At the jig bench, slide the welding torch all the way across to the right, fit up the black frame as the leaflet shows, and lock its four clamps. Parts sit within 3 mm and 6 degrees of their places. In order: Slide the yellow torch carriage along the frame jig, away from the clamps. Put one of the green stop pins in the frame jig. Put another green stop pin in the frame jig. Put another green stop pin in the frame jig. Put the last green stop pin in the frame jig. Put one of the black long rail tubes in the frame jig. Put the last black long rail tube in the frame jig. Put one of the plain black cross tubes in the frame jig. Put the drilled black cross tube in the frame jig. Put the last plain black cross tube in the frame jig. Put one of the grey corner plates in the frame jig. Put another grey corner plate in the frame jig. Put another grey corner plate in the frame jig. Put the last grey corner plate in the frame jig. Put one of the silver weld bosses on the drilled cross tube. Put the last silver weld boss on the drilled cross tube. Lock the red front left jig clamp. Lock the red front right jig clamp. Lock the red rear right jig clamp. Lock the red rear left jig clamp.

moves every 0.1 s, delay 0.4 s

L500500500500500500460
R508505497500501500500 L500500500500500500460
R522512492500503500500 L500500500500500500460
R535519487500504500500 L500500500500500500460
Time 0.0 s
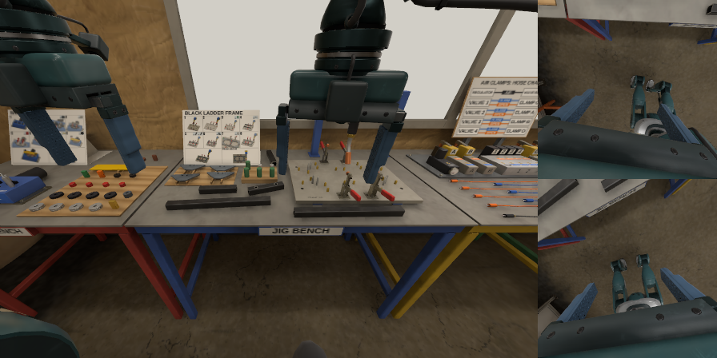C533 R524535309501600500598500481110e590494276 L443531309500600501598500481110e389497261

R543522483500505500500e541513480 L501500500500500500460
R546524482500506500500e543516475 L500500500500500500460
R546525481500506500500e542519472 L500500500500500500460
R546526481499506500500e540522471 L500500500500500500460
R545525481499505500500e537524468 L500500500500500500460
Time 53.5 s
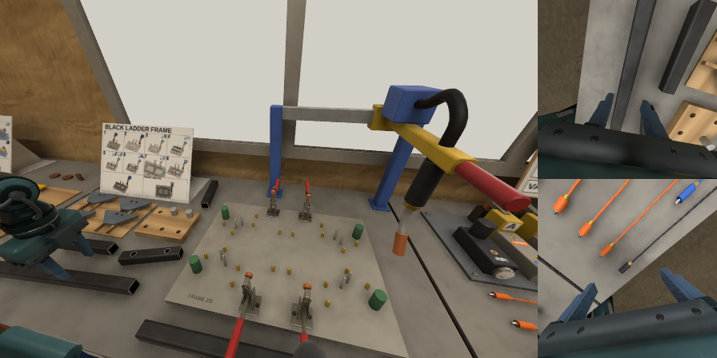C533 R633602246501600500575499434110e618554173 L389602315500600500511500599047e371553242

L477511501
L467516501
L465519502
L472520502
L482519501e500501501
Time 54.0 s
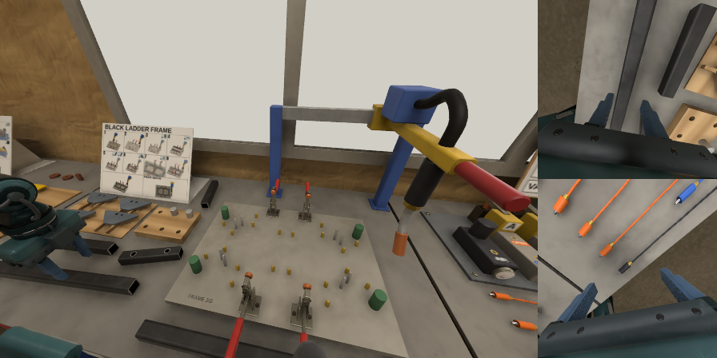C533 R633602246501600500575499434110e618554173 L387603315500600500511500599047e371553241

L491518500e500502501
L496516500500500501472e500501501
L499511500e500500501
Le500500500
L500501500
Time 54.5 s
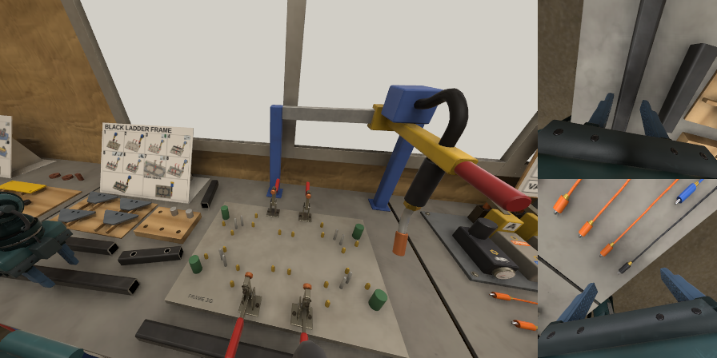C533 R633602246501600500576499434110e618554173 L372613315501600500511500599047e371552240

hold
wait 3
L500484501
L502466501
L510451504e500500502
L521447506501501500500e500501508
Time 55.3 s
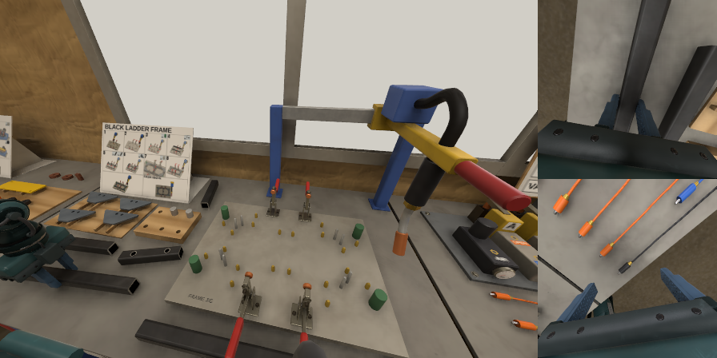C533 R633602246501600500576499434110e618554173 L372616315500600500511500599030e371553241

L536460511
L548477513
L556490515499502500500
L557493515500502499500
L556494515
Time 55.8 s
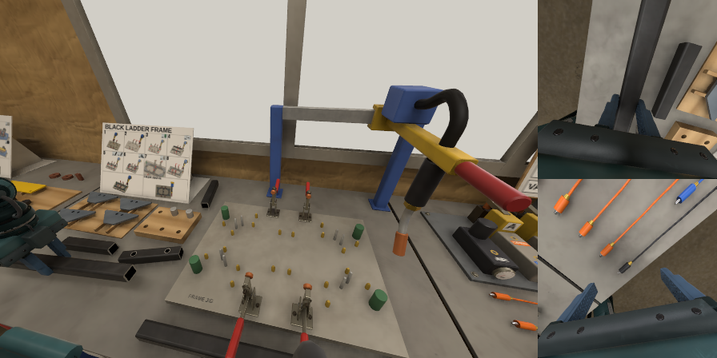C533 R634602246501600500576499434110e618554173 L374604316500600500511500599030e371553241

L556494514500501499500
L557494515500502499500
L557495515
L557495515
L556495515500501499500e519482545
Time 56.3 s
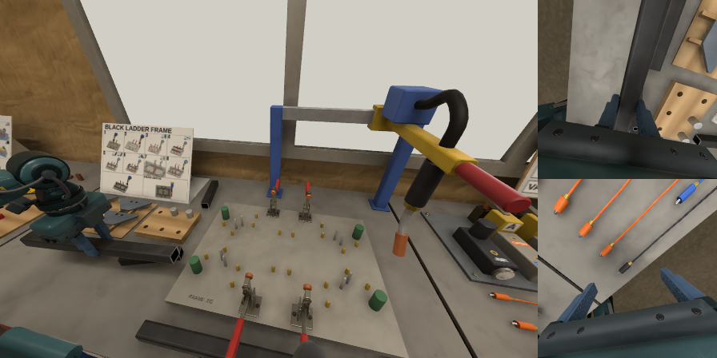C533 R634602246501600500575499434110e618554173 L402596324501600500512500599030e371548255

L556494515500502499500
L555493515
L556494515
L556494516501501499500
L556495515
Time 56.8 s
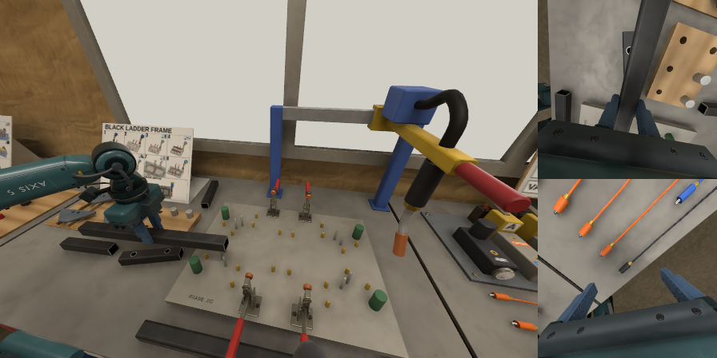C533 R634602246501600500575499434110e618554173 L432595331502600499514500599030e378540278

L556494515500502499500
L556494515e544492534
L556494516e548492531
L555495516501501499500e548492526
L555494516
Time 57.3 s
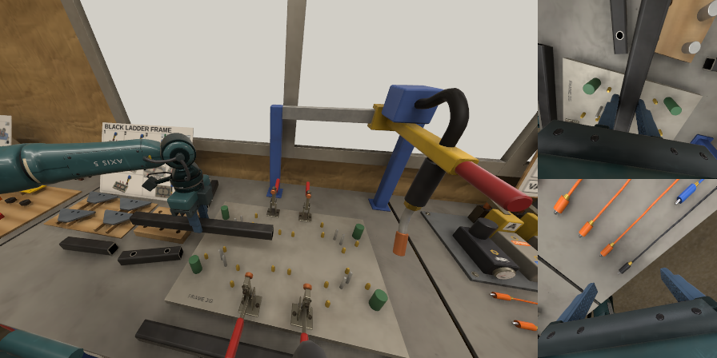C533 R633602246501600500576499434110e618554173 L460593339502600499515500599030e395533301

L556494516501501499500
L555494515
L556494515501501499500
L553495515
L543501513
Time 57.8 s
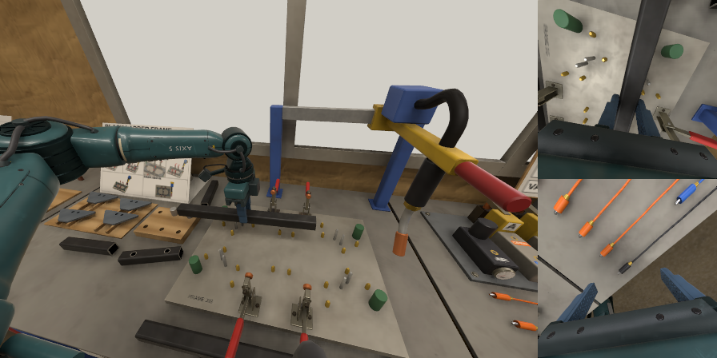C533 R633602246501600500576499434110e618554173 L489592347503600499517501599030e419530317

L529508509501501500500
L513507506
hold
hold
L499495500
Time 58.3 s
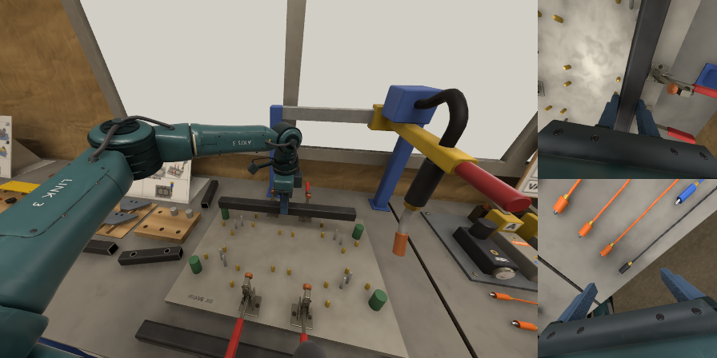C533 R633602246501600500576499434110e618554173 L517592354504600499518500598030e447532322

L500496500500500500500
hold
hold
hold
hold
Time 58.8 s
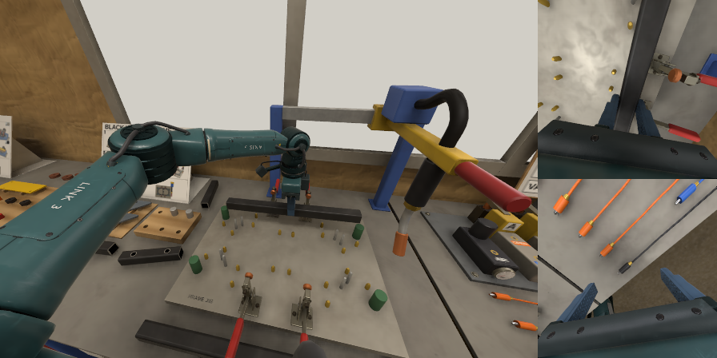C533 R633602246501600500576499434110e618554173 L520595356504600499519500598030e451534323

L499496499
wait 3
L500501499
L500505498
L499506498
L498504499
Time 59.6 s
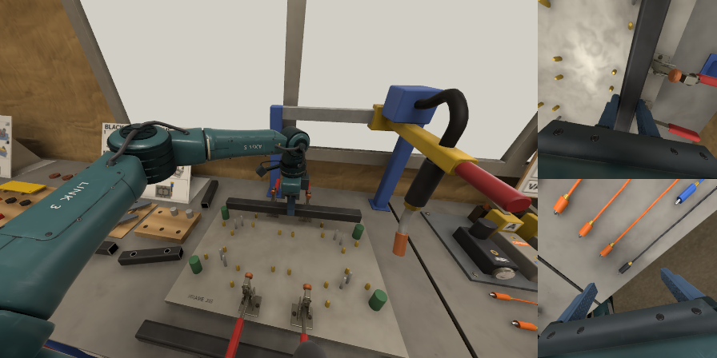C533 R633602246501600500575499434110e618554173 L520594355504600499519500598030e451534323

L497504500
L497505500500500501500
L498506500500500502500
L499508500501500503500
L500510500501500503500
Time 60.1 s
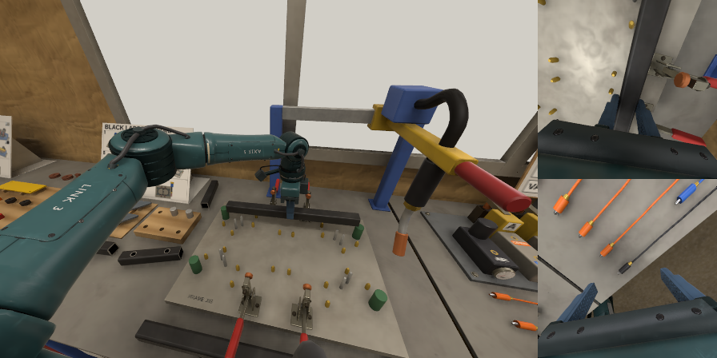C533 R633602246501600500576499434110e618554173 L520598355504600499519500598030e450535323

L501512499
L501512499500500501500
L501511499
L501508499
L500506499
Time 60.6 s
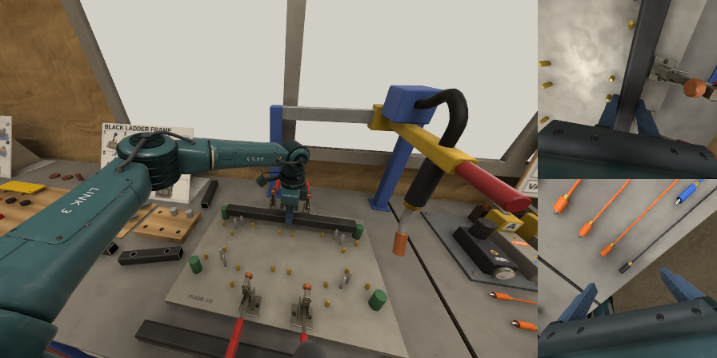C533 R633602246501600500576499434110e618554173 L519604355500600500519500598030e452537323

L500503499
hold
hold
L500503500500500500511
hold
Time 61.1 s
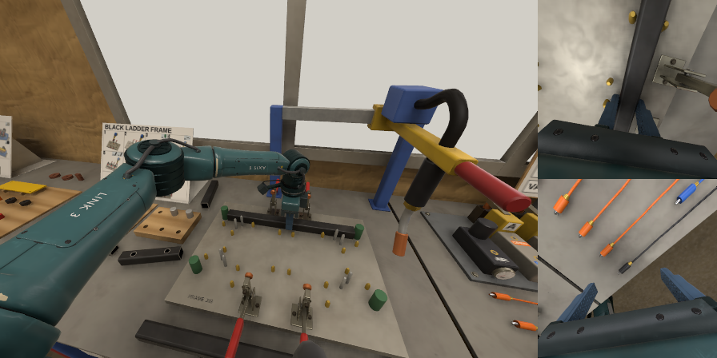C533 R633602246501600500576499434110e618554173 L520609355500600500519500598030e453541323

hold
L500498500
L499485498e500488500
L499472494
L498469478
L496473461
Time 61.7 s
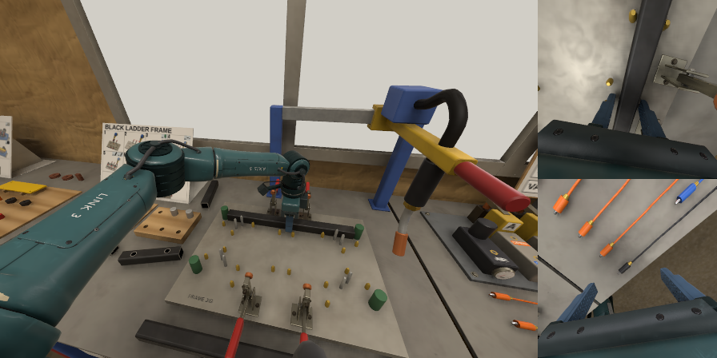C533 R633602246501600500576499434110e618554173 L520610355500600500519500598041e453541323

L495476453499499500503
L495478451
L496478449
L495479449500499501500
L495479450
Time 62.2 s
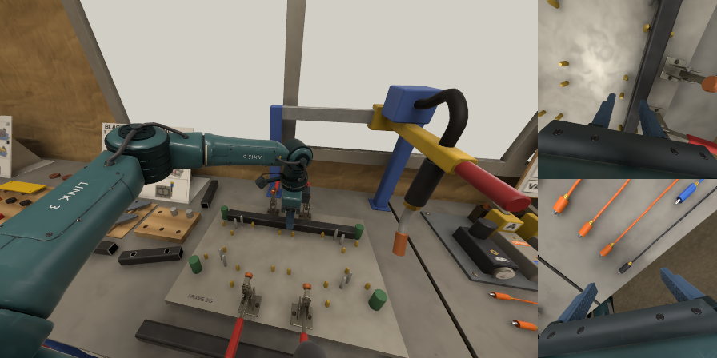C533 R633602246501600500575499434110e618554173 L519599347500600501519499598041e448532323

L495479451499499500500
L496482459e497484495
L497487469499499500503e501485495
L499493482e502491497
Le502498499
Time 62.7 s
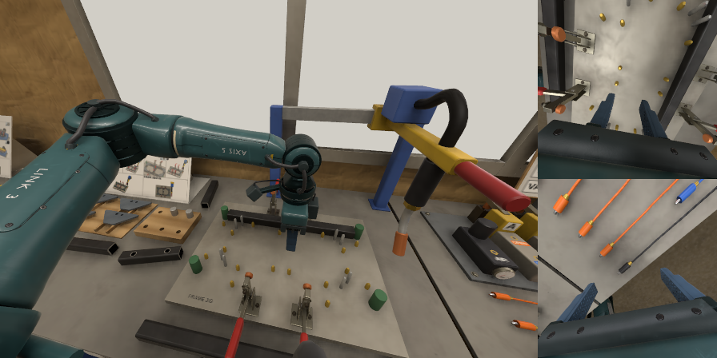C533 R633602246501600500575499434110e618554173 L517589324500600501517499598044e442523321

hold
L500500500
hold
hold
hold
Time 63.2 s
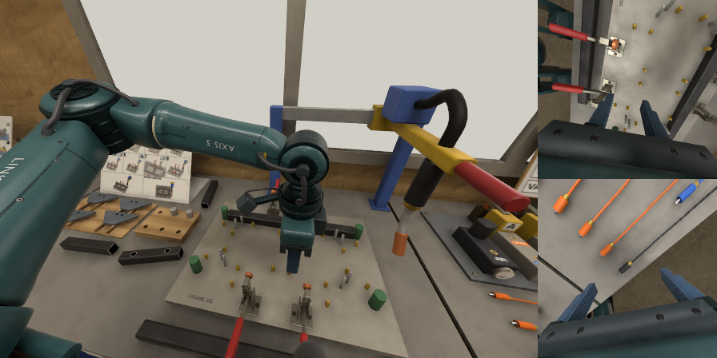C533 R633602246501600500576499434110e618554173 L515582307500600500516500599047e441518319

hold
B499500500
B491503500
B477507500
B461511500
B451514500
B446515500
B449515500
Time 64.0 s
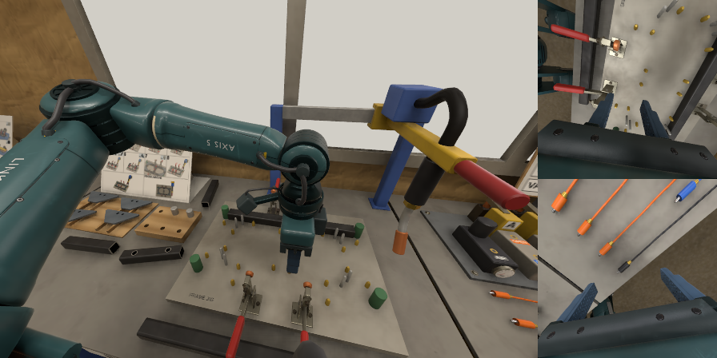C533 R633602246500600500576499434110e618554173 L515582307500600499516501599047e441518319

B459512501
B475508500
B490503500
hold
hold
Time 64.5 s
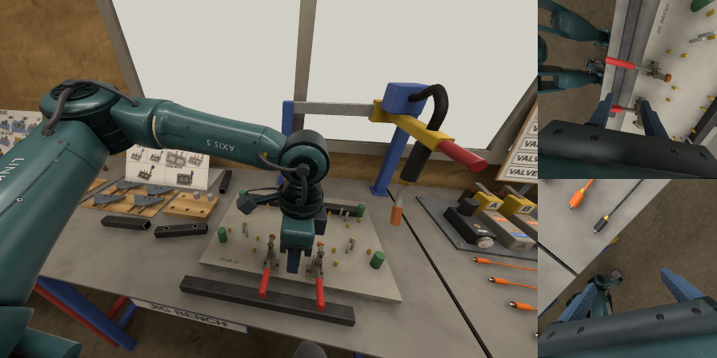C533 R634602246501600500575500434110e619554176 L515582308500600500516500599047e443518321

hold
hold
hold
hold
hold
